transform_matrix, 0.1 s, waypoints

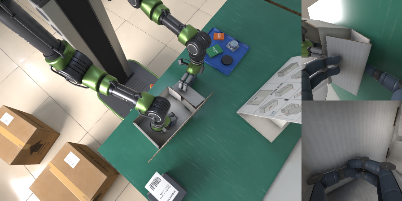R 526 -93 0, 21 40 -89, 8 90 42, 0, tips 0 1 123, 12 1 124, -12 0 127. L 481 76 46, 15 -71 -69, 5 71 -71, 43, tips 0 31 130, 12 -30 131, -12 -29 131. Base. Camera 627 -229 846, -29 18 -94, 76 64 -11
right matrix: -0.975 0.076 0.208 0.526 0.155 0.904 0.398 -0.093 -0.158 0.421 -0.893 0.000; gripper: 0.000; thumb: 0.000 0.001 0.123; index: 0.012 0.001 0.124; middle: -0.012 0.000 0.127
left matrix: -0.987 0.051 0.153 0.481 -0.072 0.705 -0.705 0.076 -0.144 -0.707 -0.692 0.046; gripper: 0.043; thumb: 0.000 0.031 0.130; index: 0.012 -0.030 0.131; middle: -0.012 -0.029 0.131
base: 0.000 0.000 0.000

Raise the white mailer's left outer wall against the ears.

right matrix: -0.975 0.075 0.207 0.524 0.154 0.905 0.397 -0.095 -0.157 0.419 -0.894 -0.006; thumb: 0.000 0.012 0.116; index: 0.012 -0.009 0.121; middle: -0.012 -0.010 0.120
left matrix: -0.988 0.047 0.145 0.480 -0.084 0.625 -0.776 0.062 -0.128 -0.779 -0.614 0.076; thumb: 0.000 0.030 0.128; index: 0.012 -0.029 0.130
base: -0.001 0.000 0.000
